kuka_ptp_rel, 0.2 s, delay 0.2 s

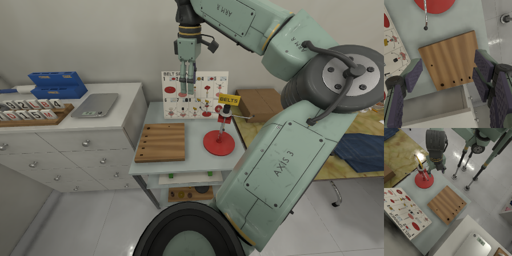R joints 57 124 -71 87 -55 107 150, 686 -21 362, 0 0 -100, -95 31 0, 70. Torso joints 575. Base. Head -3 45. Camera 237 -4 586, 70 -4 -71, -5 -100 0

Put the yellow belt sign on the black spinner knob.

END
